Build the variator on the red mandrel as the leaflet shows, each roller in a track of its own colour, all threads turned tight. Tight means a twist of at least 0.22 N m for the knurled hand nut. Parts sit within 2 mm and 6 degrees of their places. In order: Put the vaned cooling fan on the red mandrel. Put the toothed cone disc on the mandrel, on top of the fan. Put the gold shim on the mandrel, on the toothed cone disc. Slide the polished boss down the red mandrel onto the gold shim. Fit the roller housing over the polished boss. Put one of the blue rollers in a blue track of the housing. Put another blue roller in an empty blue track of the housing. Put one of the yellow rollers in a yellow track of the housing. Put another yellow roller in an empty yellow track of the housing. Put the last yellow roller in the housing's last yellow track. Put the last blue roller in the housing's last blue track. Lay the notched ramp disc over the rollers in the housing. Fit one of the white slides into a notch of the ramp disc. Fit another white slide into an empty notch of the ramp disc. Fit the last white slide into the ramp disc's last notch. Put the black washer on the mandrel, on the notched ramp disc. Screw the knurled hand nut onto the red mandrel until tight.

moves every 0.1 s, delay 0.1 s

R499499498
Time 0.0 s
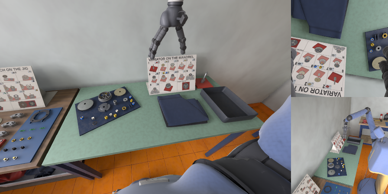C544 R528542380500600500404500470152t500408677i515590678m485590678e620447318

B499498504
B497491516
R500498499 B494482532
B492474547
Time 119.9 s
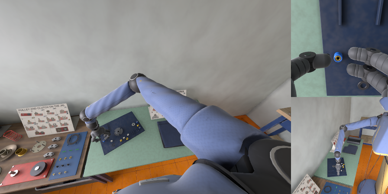C544 R399724345500600500587500549026t500475659i515523660m485524661e489583369

R500520499
R500517500
R500510499
R500503499
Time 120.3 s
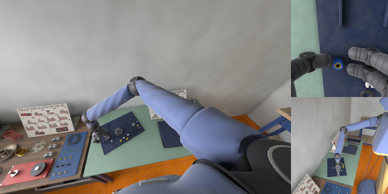C544 R399731345500600499587500549026t500475659i515523660m485524661e488587367

hold
Ri500501500
Rt500504500i500496500m500496500
Rt500505500i500495500m500495500
hold
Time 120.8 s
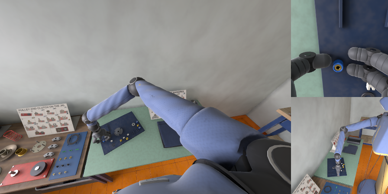C544 R399732345500600500587500549026t500475659i515523660m485523660e488588367

Rt500504500i500495500m500495500
Rt500503500i500495500m500495500
Rt500503500i500495500m500495500
Rt500503500i500495500m500495500
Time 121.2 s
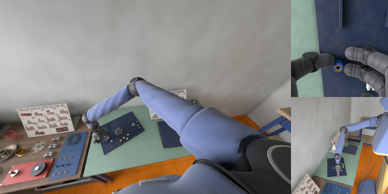C544 R399732345500600500587500549015t500480659i515517660m485518660e488588367

Rt500504500i500495500m500495500
Rt500499500i500495500m500501500
Ri500495500m500501500
Ri500495500
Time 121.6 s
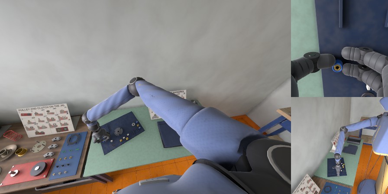C544 R399732345500600499587500549010t500481659i515512660m485515660e488588367

Rt500502500i500501500m500499500
Rt500504499i500500499m500497499
Rt500506498i500500499m500496499
Ri500498499
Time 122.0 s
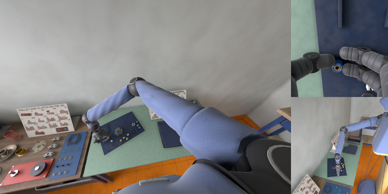C544 R399732345500600500587500549009t500481658i515510659m485515660e488588367

Rm500495498e503511498
Ri500498499e509521498
Re514528498
Re514528497
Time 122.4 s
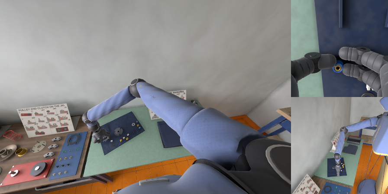C544 R399732345500600499587500549006t500483658i515508659m485515659e490592367

R501501498e513529495
Re512530493
Re511530492
Re510529491
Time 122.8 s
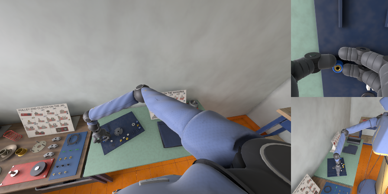C544 R399732345500600499587501549006t500483658i515508658m485515659e496602365

R501496497504500500500
R501489496510500501500
R499486496517499503500
R499488497522498505500
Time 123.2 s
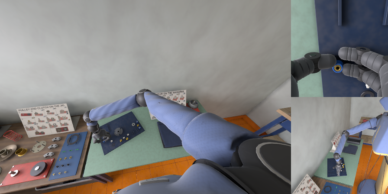C544 R399730344499600505587498549006t500483658i515507658m485515659e499608364

R499492498528497507500e491501495
R499495500534496510500e484506489
R500497499538495511500e474510481
R499498499540495511500
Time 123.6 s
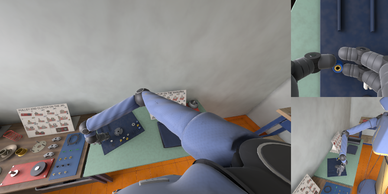C544 R399727346488590541586489550006t500483658i515507658m485515659e495607363

R498498499535496509500e473535464
R496499498525497507500e498550468
R498500498517499504500e525561475
R502500501515500503500e530552481
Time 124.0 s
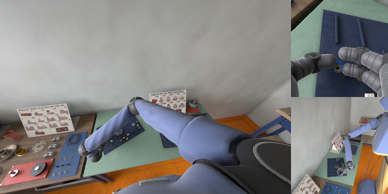C543 R398725347474561575585478547006t500483658i515507658m485515659e488619352

R504501501515500503500
R502501500515499504500e501510492
R499503499515498504500
R499505500513498503500e486494497
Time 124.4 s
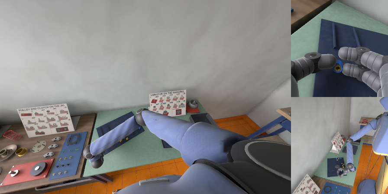C544 R397725348472545585586474543006t500483658i515507658m485515659e496636344

R499508499m500495499e486492499
R501507499t500502500i500501501m500496500e490492501
Re494494501
R501502499t500502499
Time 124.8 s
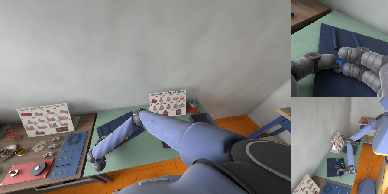C543 R397728348469534589587471541006t500483658i515507658m485515660e493634344

Rm500495498
Rt500503499i500499500
Rt500501500m500497499
Rt500500501i500500499m500499500
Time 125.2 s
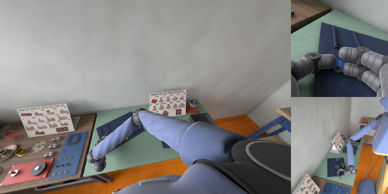C543 R397728348469534589586471541006t500484658i515508659m485516661e492634344

Rt500498500i500502500m500501500
Rt500497500i500504500m500503500
Rt500495500i500505501m500504500
Rt500492501i500512501m500508500
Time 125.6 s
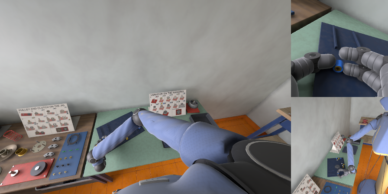C543 R397728348469534589586471541009t500482658i515509659m485517661e492634344

Rt500491501i500511501m500508500
Rt500492502i500509501m500504500
R500500499t500493501
Ri500502500m500499500
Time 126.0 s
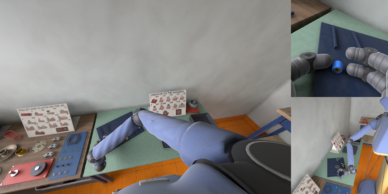C544 R397728348469534589587471541025t500475658i515520660m485524660e492633344

R500496499498501500500
R499487499493501499500
R499484499487503503500t500501500e520489519
R500487499482508510500t500505500m500499500e523489524
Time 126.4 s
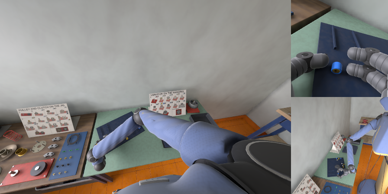C543 R398726348470538587587473542030t500471659i515522660m485523660e495633345

R501494499476513516500e528495518
R500496498472518520500e535506512
R499496498470522521500e538519501
R499496497470525520500e537532487
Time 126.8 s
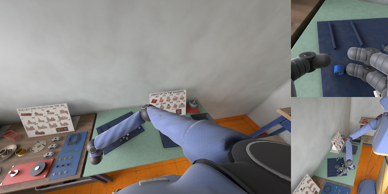C544 R397723347474559576595503530025t500475659i515522660m485523660e508634352

R499496497471527518500e525538475
R499497498472528515500e509533470
R498497499476527512500e492511485
R498497499482521507500e480478513
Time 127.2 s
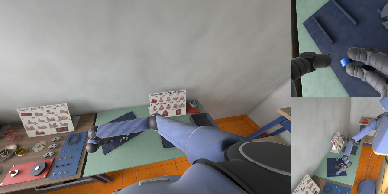C544 R397723347481582554593532484024t500476659i515522660m485522660e518650342

R499498501489515503500e477459531
R500498501491513502500e480462528
R500498500491513502500e487473519
R500497499490512502500e492480514
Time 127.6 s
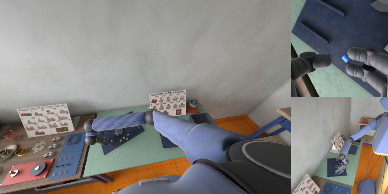C544 R397723346486591540583533454024t500476659i515522660m485522660e511639349

R500497499488515502500e492481512
R499498499482525502500e488475514
R498498500479531501500e485468517
R498497500479531499500e484464518
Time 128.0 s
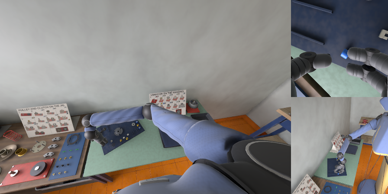C544 R397722346491596526567525430024t500476659i515522660m485522660e507630355

R498497500483526498500e486467515
R499497500487520498500e488473511
R500498499492513498500e492482507
R500499500496506499500
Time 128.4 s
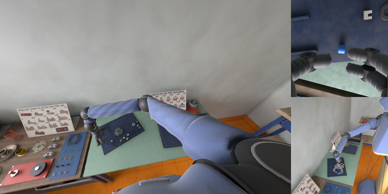C544 R397722345499600504535504406024t500476659i515522660m485522660e502617360

hold
hold
hold
R499502498500497500500e497496501
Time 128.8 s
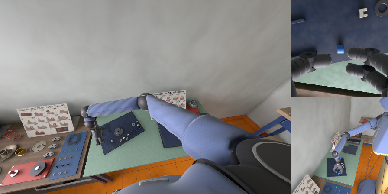C544 R397722345500600500530500405024t500476659i515522660m485522660e501615361

R499505497500495500500e495492502
R499509497500494500500e493488503
R500512497500495500500e492487503
R500513498500497500500e493490502
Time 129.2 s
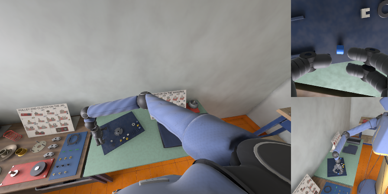C544 R397724344500600500535500406024t500476659i515522660m485522660e499612362

R500511499e495494501
R500506499
R500501500
hold
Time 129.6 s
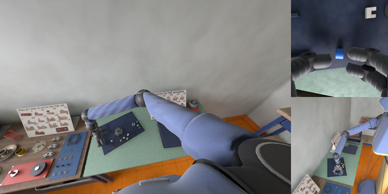C544 R397729344500600500538500407024t500476659i515522660m485522660e497609363

hold
Rt500503500i500496500m500495500
Rt500504500i500495500
Rt500504500m500495500
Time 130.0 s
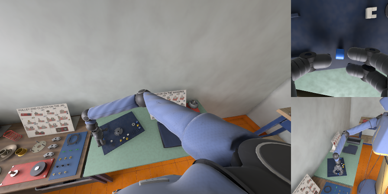C544 R397729344500600500538500407023t500476659i515522660m485522660e497609363

Rt500504499i500495500m500495499
Rt500504500i500495501m500495500
Ri500495500m500495500
Rt500504500i500495500m500495500
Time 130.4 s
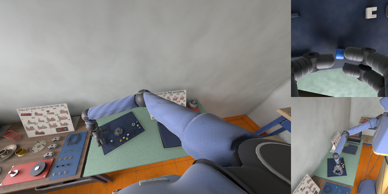C544 R397729344500600500538500407012t500481659i515516660m485515660e497609363

Rt500504500i500501500m500495500
Rt500499500m500495500
Rt500500499i500499499m500500499
Rt500501498i500495498m500500499
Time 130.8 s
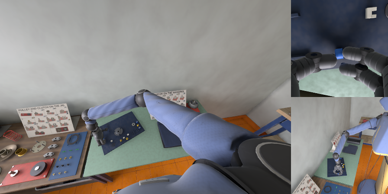C544 R397729344500600500538500407006t500484659i515515661m485510660e497609363

Rt500504498i500494498m500499499
Rm500498499
R500495499e498494502
R500490499e496486505
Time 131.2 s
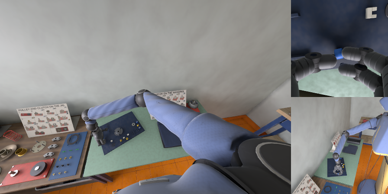C544 R397729344500600500538500407004t500484658i515513660m485509659e497609363

R499487499t500504499i500495498e496483506
R499487499e496485505
R500491499e497490503
Re499496501
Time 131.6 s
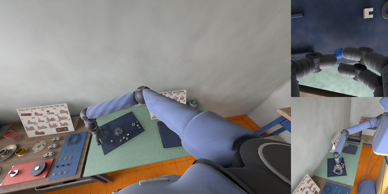C544 R397725344500600500538500407004t500485659i515513661m485508659e496603365

R500499499
hold
hold
hold
